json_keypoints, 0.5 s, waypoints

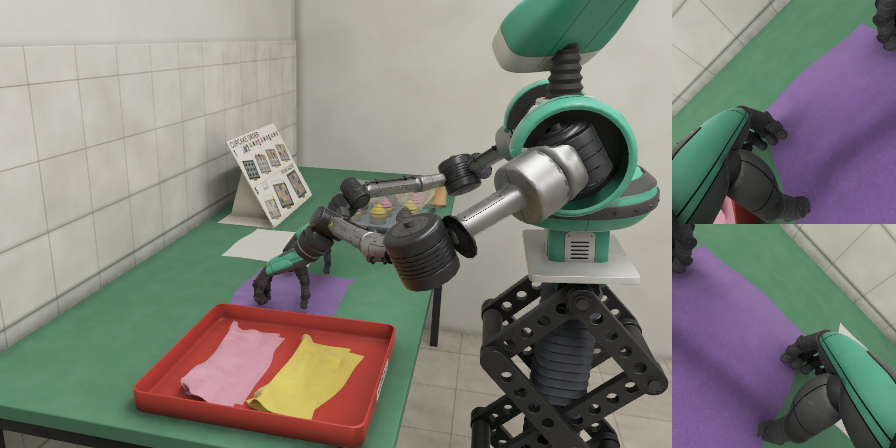R 569 -105 28, 2 2 -100, 99 14 2, 73, tips 15 3 125, 21 91 125, 4 91 125, -13 91 122, -27 91 108. L 566 92 28, 2 -2 -100, -99 10 -2, 73, tips 15 -3 124, 21 -91 125, 4 -91 125, -13 -91 122, -28 -92 108. Base. Camera 182 1235 585, 22 -93 -30, -97 -24 2
{"right": {"points": [566.3, -106.4, 147.8, 523.0, -111.0, 26.7, 615.1, -98.1, 29.1], "thumb": [15.1, 2.6, 124.7], "index": [21.1, 90.6, 125.5], "middle": [4.0, 90.8, 125.3], "ring": [-12.8, 91.0, 121.9], "little": [-27.0, 91.4, 108.4]}, "left": {"points": [563.5, 94.0, 148.2, 519.8, 96.4, 27.2, 612.1, 87.2, 29.2], "thumb": [15.2, -3.1, 124.1], "index": [21.0, -90.6, 125.5], "middle": [3.9, -91.0, 125.0], "ring": [-12.6, -91.4, 121.9], "little": [-27.7, -92.2, 108.2]}, "base": [0.0, 0.0, 0.000]}

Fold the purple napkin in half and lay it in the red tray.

{"right": {"points": [567.6, -107.2, 134.4, 524.3, -111.6, 13.3, 616.1, -98.6, 15.6], "thumb": [15.3, 2.5, 124.7], "index": [20.8, 90.5, 125.5], "middle": [4.0, 90.5, 125.3], "ring": [-12.8, 91.2, 121.9], "little": [-27.2, 92.9, 108.2]}, "left": {"points": [564.8, 94.2, 134.9, 521.1, 96.7, 14.0, 613.5, 87.9, 16.0], "thumb": [15.4, -3.0, 124.1], "index": [21.0, -90.7, 125.2], "middle": [3.9, -91.2, 125.0], "ring": [-12.6, -91.2, 121.4], "little": [-27.3, -92.0, 108.4]}}
